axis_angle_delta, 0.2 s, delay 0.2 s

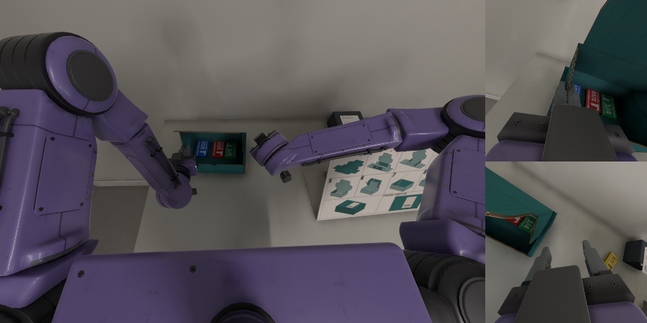R 460 -85 162, 66 2 -75, 49 -77 41, 63. L 481 187 111, 93 5 -37, 8 -99 6, 6. Base. Head -2 61. Camera 115 -4 675, 48 -2 -88, -4 -100 0

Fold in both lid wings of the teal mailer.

right position: 6.5 3.6 7.7; rotation: -0.30 0.70 0.65 45.4; gripper: 9.3
left position: 0.0 0.1 0.0; rotation: -0.47 0.08 0.88 0.1; gripper: 0.0
base: 0.0 0.0 0.0
head: 0.1 -0.1
